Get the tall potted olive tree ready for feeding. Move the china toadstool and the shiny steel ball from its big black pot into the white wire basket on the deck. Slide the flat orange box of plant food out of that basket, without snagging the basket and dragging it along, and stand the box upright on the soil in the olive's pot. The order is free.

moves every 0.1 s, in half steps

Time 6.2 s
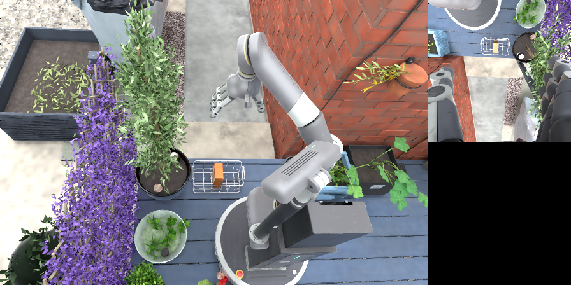C560 R545705402500600500400500497152t500408676i530590678m500590678r470590678e609689350

R500520500e496528505
R500514500e499514502
Re500506500
hold
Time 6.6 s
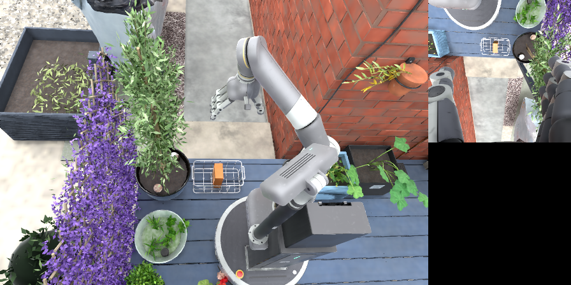C560 R545707402500600500400500497152t500408676i530590678m500590678r470590678e609693351

hold
hold
R500502500
R500508500e501506498
R502520501e500520500
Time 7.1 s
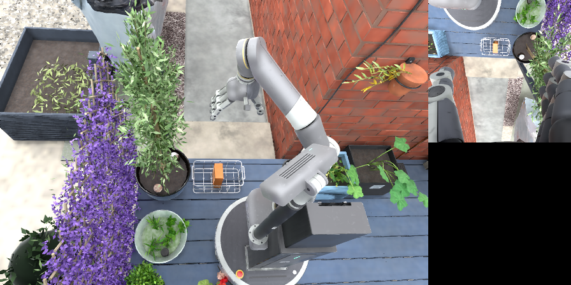C560 R545709402500600500400500498152t500408676i530590678m500590678r470590678e609694350

R500532500e500532500
R500542500e502538499
R500552500e506540493
R502550501e504540495
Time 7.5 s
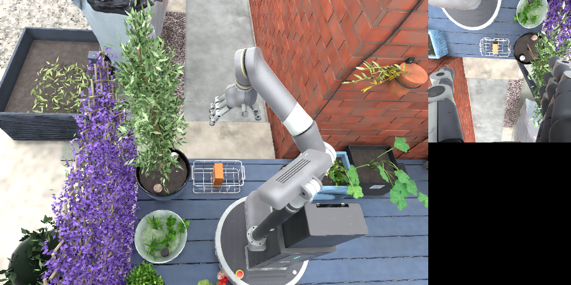C560 R545719402500600500400500498152t500408676i530590678m500590678r470590678e610702350

R500542500e501540498
R500538500e500540500
R500540500e500540500
R500540500e500540500
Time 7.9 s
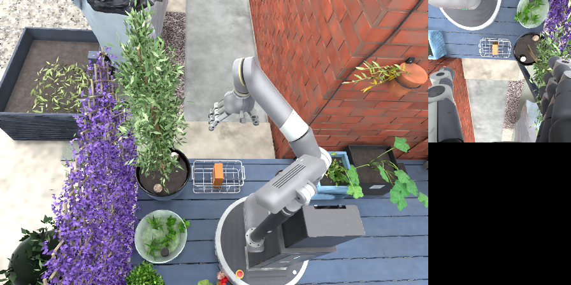C560 R545728402500600500400500497152t500408676i530590678m500590678r470590678e610711350

R500540500e500540500
R500540500e500540500
R500538500e500540500
R500538500e500540500
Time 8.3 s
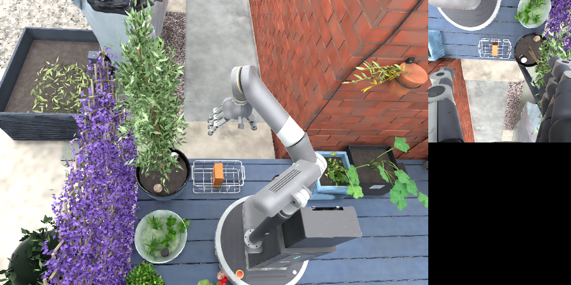C560 R544737402500600500400500497152t500408676i530590678m500590678r470590678e610719350

R500540500e501540498
R500540500e500540500
R501536498e499540502
R502528501e496540505
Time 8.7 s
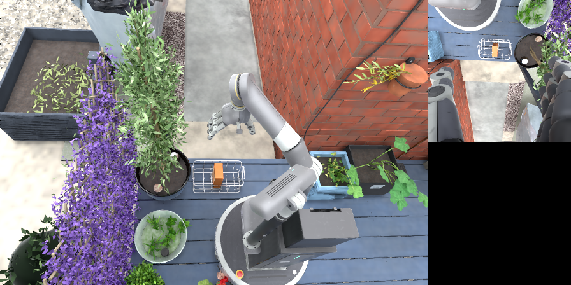C560 R545745402500600500400500497152t500408676i530590678m500590678r470590678e610728350

R500518500e494532507
hold
hold
hold
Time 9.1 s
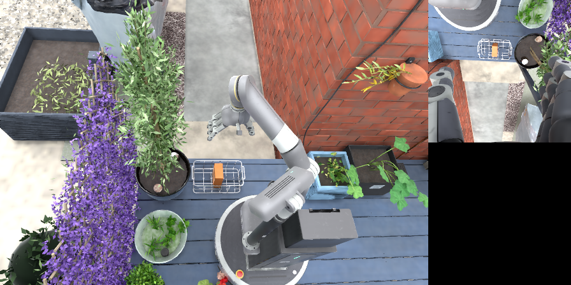C560 R544747402500600500400500497152t500408676i530590678m500590678r470590678e609732351

hold
R499528510498502501500t500501500i500499500m500499500r500499500
R496556522497506503500t500510500i500490500m500490500r500490500
R491576529497508503500t500512500i500488500m500488500r500488500
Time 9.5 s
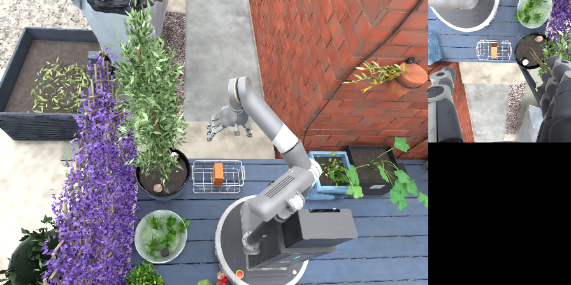C560 R544755405499600498400499500148t500413677i530584679m500584679r470584679e610732349

R488590532496508505500t500511499i500489499m500489499r500489499
R487598538496508507500t500508499i500490499m500490499r500490499
R487600538496510507500t500507500i500489500m500489500r500489500
R485602537496510507500t500506500i500489500m500489500r500489500
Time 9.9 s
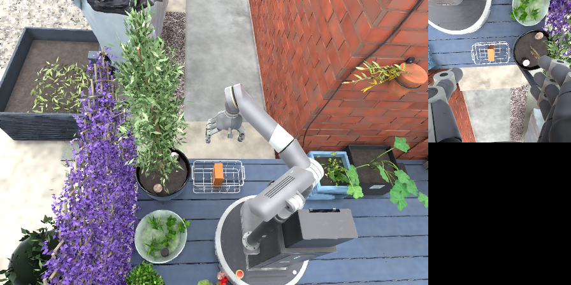C560 R540777413495600495400495508123t500424676i530570678m500570678r470570678e612732349

R482600538496508505500t500507500i500495500m500495500r500495500
R480600538496508505500t500507499i500496500m500496500r500496500
R480600538496510507500t500502500i500499500m500499500r500499500
R478598537496510507500t500503501i500494500m500494500r500494500
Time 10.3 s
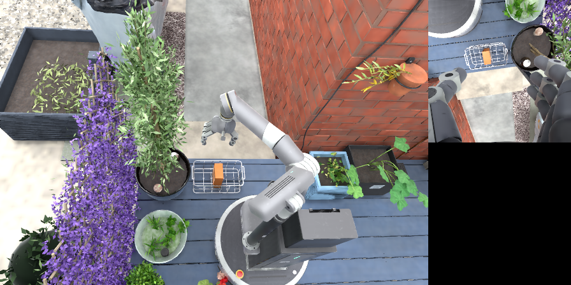C560 R536799421490599491401492515113t500429676i530566678m500566678r470566678e609733354

R476598539496508505500t500501500i500499500m500499500r500499500
R474598538496508505500t500506500i500497500m500497500r500497500
R472598538496510507500t500515500i500494500m500494500r500494500
R470598537496510507500t500502499i500501500m500501500r500501500
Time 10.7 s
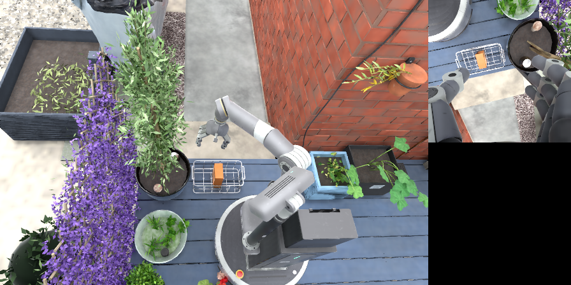C560 R529821429486598487403489523100t500437677i530560678m500560678r470560678e604735363

R470598539496508505500
R468596538496508505500
R464594537496508505500
R461594538498508506500
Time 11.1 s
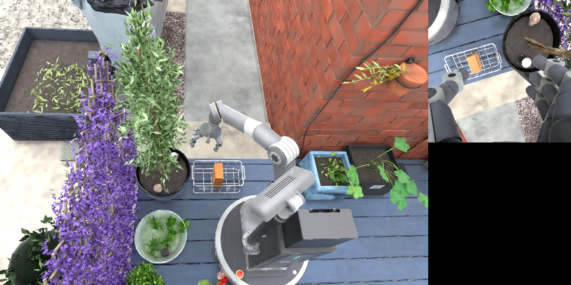C560 R521842438482597485405487529107t500434676i530564678m500564678r470564678e596741377

R461596538498508508500
R459594538496508507500
R457592537496508505500
R456592537498508506500
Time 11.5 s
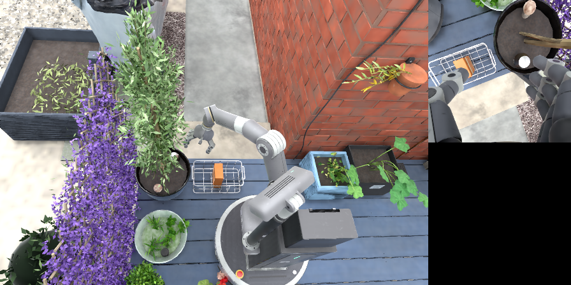C560 R512863446477596482408485536107t500434676i530564678m500564678r470564678e588752391

R454592536498508506500
R452590536496508505500
R449590537496506505500
R449590537498506506500
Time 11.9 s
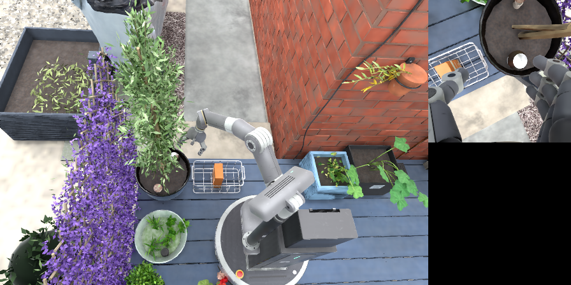C560 R501883454473594480411483542107t500434676i530564678m500564678r470564678e579767403

R447590536498508506500
R447588536498508506500e459586538
R447586536498508508500e461590534
R453578532498506506500e469586528
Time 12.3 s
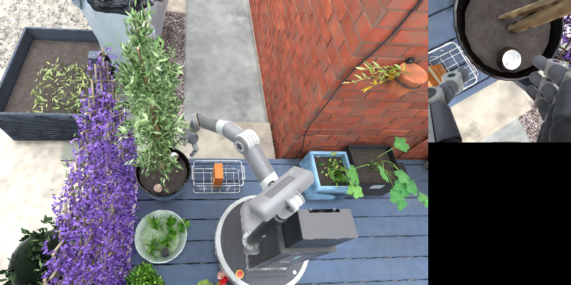C560 R489902462468593479414482548107t500434676i530564678m500564678r470564678e570786412

R461564526499504504500
R475540515499504504500
R489516507
hold
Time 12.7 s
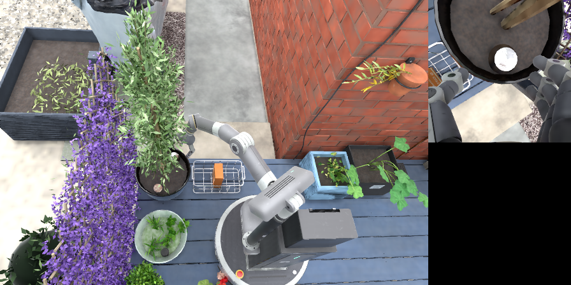C560 R485910465467592479416481550107t500434676i530564678m500564678r470564678e566798416

hold
R498504499
R487528496502502501500
R475552493501504498500
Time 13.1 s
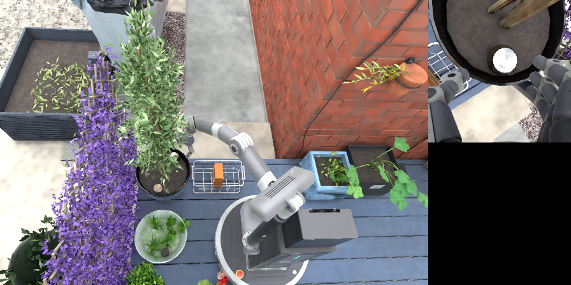C560 R483914464466592480416480551107t500434676i530564678m500564678r470564678e566800416

R471564493501504498500
R471564491
R474562490502502501500
R478558491
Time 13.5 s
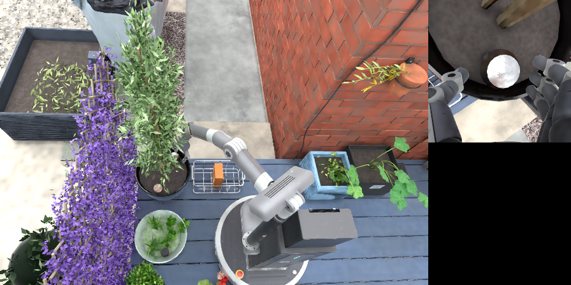C560 R476928462467592481417481553107t500434676i530564678m500564678r470564678e560813415

R482550490
R486540492
R491522495
R496506499500502500500
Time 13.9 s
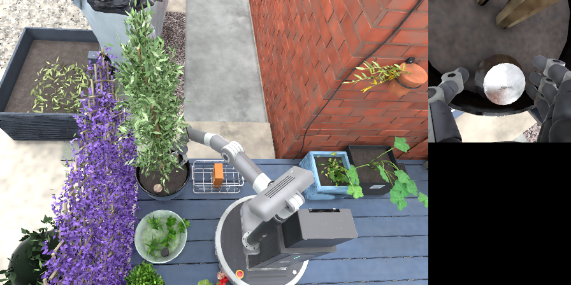C560 R474935461467592481417481553107t500434676i530564678m500564678r470564678e558821415

R500498500
hold
Rt500504500i500496500m500496500r500496500
Rt500512500i500488500m500488500r500488500
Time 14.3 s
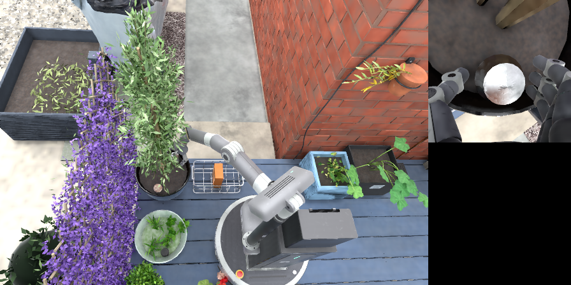C560 R474935461467592481418481553104t500435676i530562678m500562678r470562678e558821415

Ri500488500m500488500r500488500
Rt500510500i500488500m500488500r500488500
Rt500506500i500488500m500488500r500488500
Rt500504500i500488500m500488500r500488500
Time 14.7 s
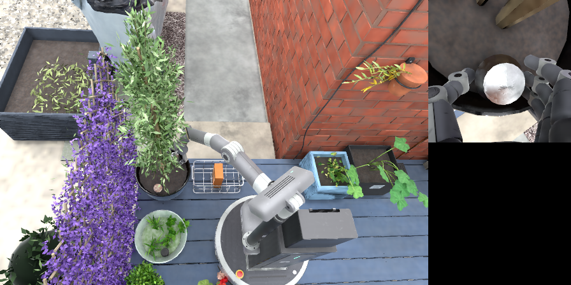C560 R474935461467592481418481553078t500446676i530547678m500547678r470547678e558820415

Rt500505500i500489500m500489500r500489500
Rt500511500i500495500m500502500r500495500
Rt500501500i500501500m500499500r500501500
Rt500506500i500499500m500496500r500498500
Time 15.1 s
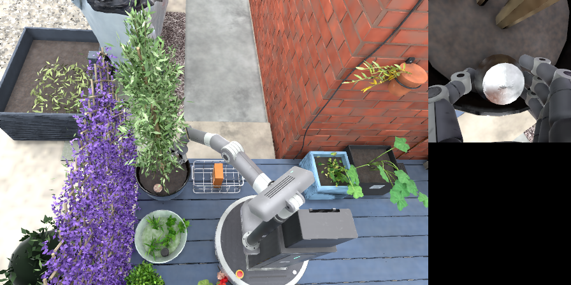C560 R474935461467592481418481553075t500448676i530541678m500546678r470543678e558820415

Rt500510499i500496499m500490499r500493499
Rt500514499i500493499m500489499r500491499
hold
Rt500516498i500495499m500488498r500490498
Rm500487498
hold
Ri500497500
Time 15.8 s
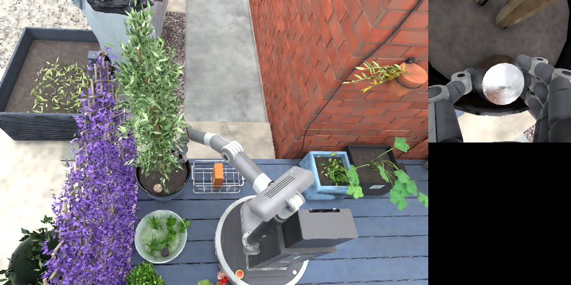C560 R474935461467592481418481553072t500449676i530536677m500545678r470541678e558821415

R500494500
R503472503
R508444507
R517426507500502500500
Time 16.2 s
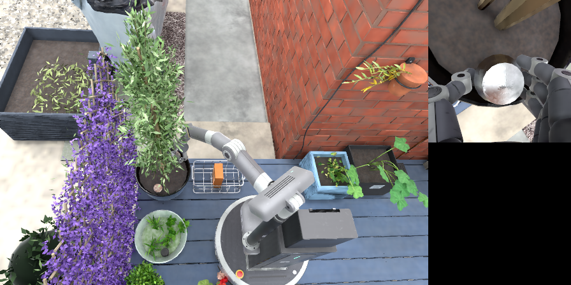C560 R475927462466592482418481553072t500449676i530536677m500545678r470541678e559815415

R525424506499504498500
R545436503497514495500
R565456501498526493500
R574476497496532493500
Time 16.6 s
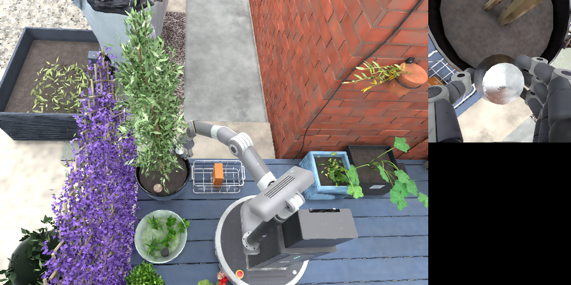C560 R487915462467593486426484565072t500449676i530536677m500545678r470541678e564797414

R575492495494532492500
R573502495497532491500
R571506492497534491500
R568514489497534491500
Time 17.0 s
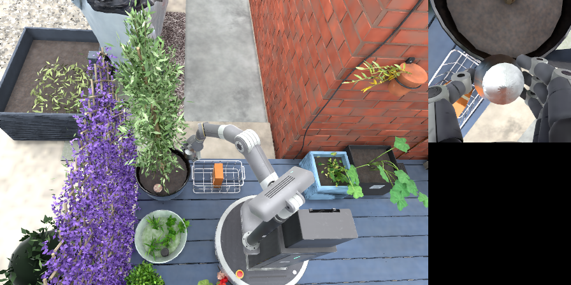C560 R503916461470595491445490583072t500449676i530536677m500545678r470541678e570785411

R565524486497534491500
R556534479495532490500e492486485
R554542479497532491500
R547552475497534491500
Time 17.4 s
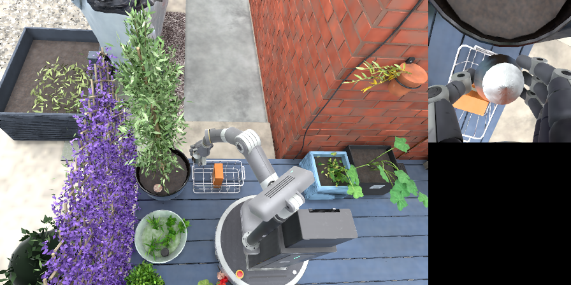C560 R516925457474597496468496595072t500449676i530536677m500545678r470541678e570781409

R544558471497534491500
R541568467497532491500
R538570465497532491500
R530564469498528493500
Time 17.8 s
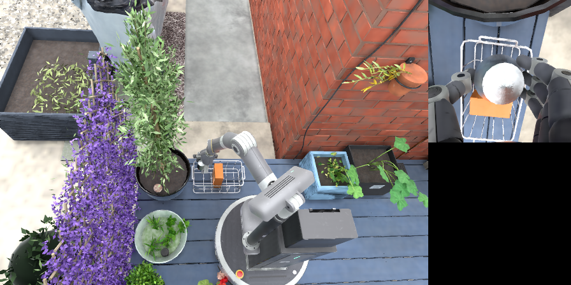C560 R525940450480598498493500600072t500449676i530536677m500545678r470541678e566786409

R521550477499520496500
R510528486499510498500
hold
hold
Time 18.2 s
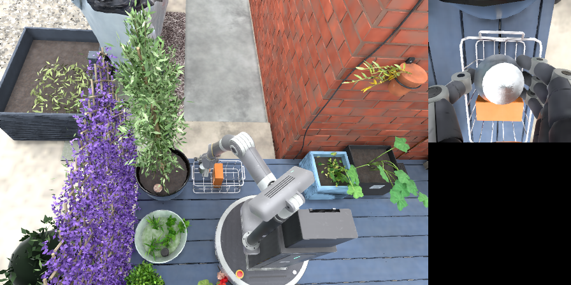C560 R527945447482598499500501600072t500449676i530536677m500545678r470541678e564789410

R500498500501500498500
hold
hold
R495528503500498500500
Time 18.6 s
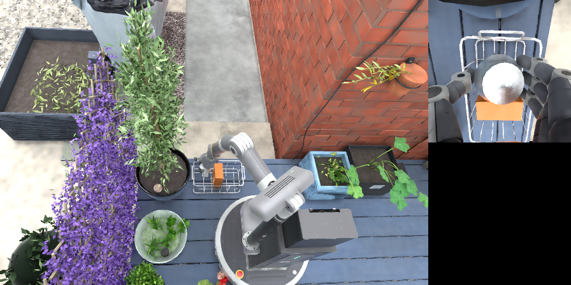C560 R526946447482598500500500600072t500449676i530536677m500545678r470541678e563789409

R489560503501496498500
R489580501501496498500
R491582502
R498586501
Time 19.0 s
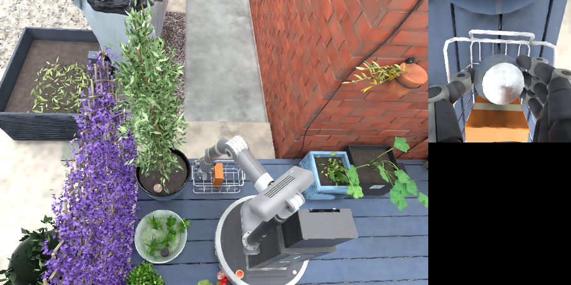C560 R524964448484599499497501600072t500449676i530536677m500545678r470541678e560804413

R500586500502500501500
R500586500
R500584500
R500570500
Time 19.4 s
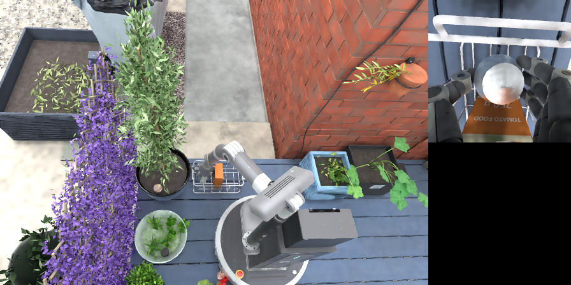C560 R524983448484599499497501600072t500449676i530536677m500545678r470541678e559822416

R500552500
R500538500
R500530500
R500516500
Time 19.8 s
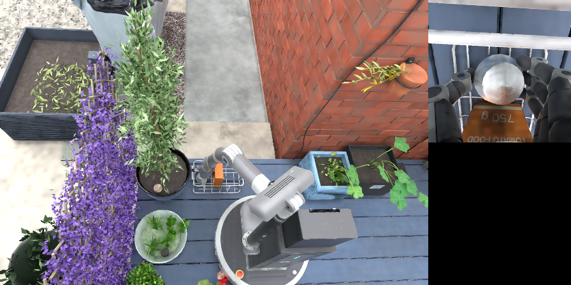C560 R524991448484599499497500600072t500449676i530536677m500545678r470541678e559832416

hold
hold
hold
Rt500512499i500498500m500490499r500493500
R500498500t500504500i500499500m500497500r500498500
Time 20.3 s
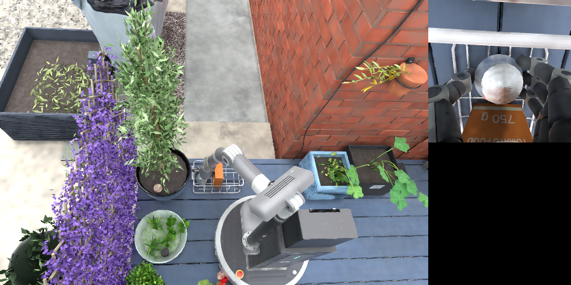C560 R524991448483599500498500600073t500449676i530535678m500545678r470541678e559833416

Rt500499500i500501500m500501500r500501500
R500498500t500498500i500502500m500502500r500502500
Rt500497500i500504500m500503500r500503500
Rt500496500i500505500m500504500r500504500
Rt500489500i500520500m500510500r500515500
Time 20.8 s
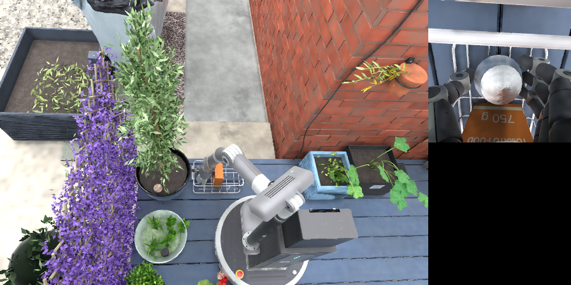C560 R524991448483599500498500600081t500445676i530540678m500549679r470546678e559832416

Rt500491500r500513500
hold
Rt500499500
R500494500t500503500i500502500r500501500
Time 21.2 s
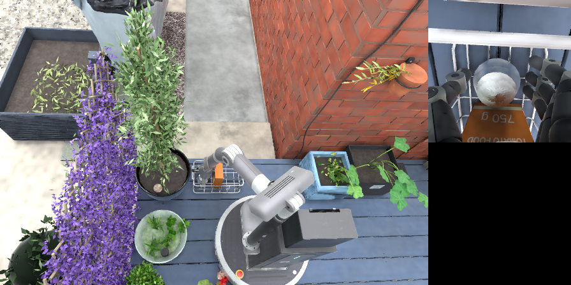C560 R524991448483599500498500600095t500438676i530556678m500557679r470557678e559832416

R500464500
R500428500
R499404502
R500396500
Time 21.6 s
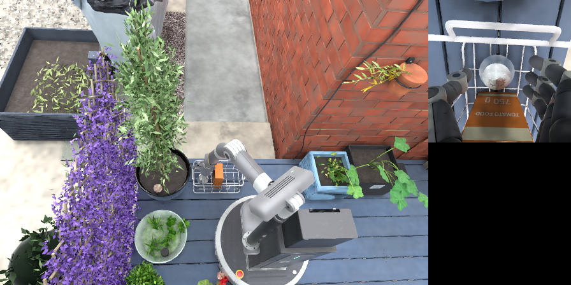C560 R524974448483599500498499600093t500440676i530557678m500557679r470557678e560819416

R500392500
R502394501499498498500e495408469
R504402499501490496500e493416462
R507416498504480495500
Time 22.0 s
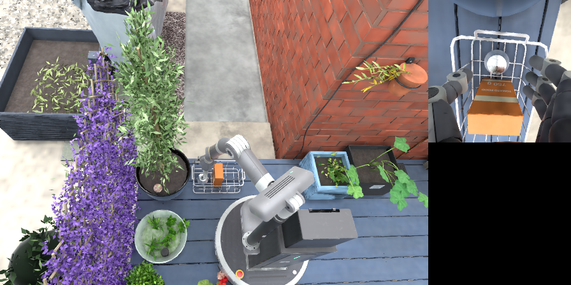C560 R525952448484599501492498600093t500441676i530557678m500557678r470557678e560798411

R511440499507472492500
R513464498507468490500
R513478498507466490500
R515482500509464490500
